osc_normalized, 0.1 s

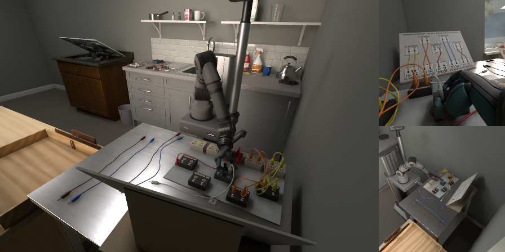R 491 314 133, 50 67 -55, 85 -49 19, 11, tips 16 23 90, 14 56 91, 6 36 60. Base. Camera 1020 419 621, -77 -41 -49, -47 88 1

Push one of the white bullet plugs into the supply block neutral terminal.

[-0.012, -0.021, 0.020, 0.000, 0.000, 0.000, 0.72, 0.000, 0.000, 0.000, 0.000, 0.000, 0.000, 0.000, 0.000, 0.000, 0.000, 0.000, 0.000]
